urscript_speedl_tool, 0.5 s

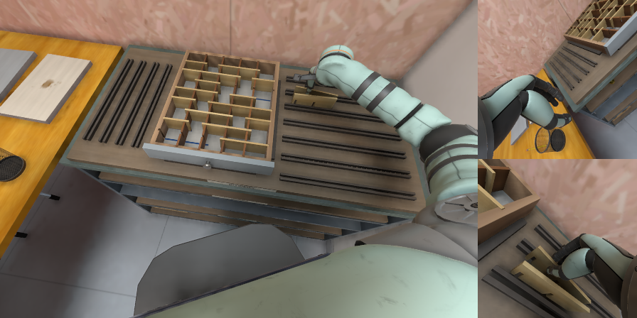R 252 522 524, 0 100 0, 21 0 98, 0, tips 13 33 105, 18 46 106, 2 46 105. L -469 358 158, 0 100 0, -17 0 -99, 25, tips 13 -20 104, 18 -58 105, 3 -58 105. Base. Camera 587, 3 89 45, 100 -4 0

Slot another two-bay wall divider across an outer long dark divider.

speedl(in_tool([0.000, 0.000, -0.037, 0.00, 0.00, -0.11]), a=5) # right
rq_move(255) # right
set_thumb([-0.002, -0.001, 0.001]) # right
set_index([0.000, 0.000, 0.000]) # right
set_middle([0.000, 0.000, 0.000]) # right
speedl(in_tool([0.000, 0.000, 0.000, 0.00, 0.00, 0.00]), a=5) # left
rq_move(174) # left
set_thumb([0.000, 0.000, 0.000]) # left
set_index([0.000, 0.000, 0.000]) # left
set_middle([0.000, 0.000, 0.000]) # left
set_base([0.000, 0.000, 0.000])
